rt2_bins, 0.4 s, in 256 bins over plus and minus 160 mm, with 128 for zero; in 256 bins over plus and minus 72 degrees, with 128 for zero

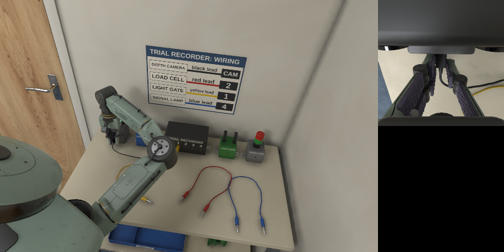R 649 287 55, -1 0 -100, 44 -90 0, 16. Base. Camera 77 -431 933, 65 37 -66, 54 -84 7

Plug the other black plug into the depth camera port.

0 134 131 128 128 128 127 255 128 128 128
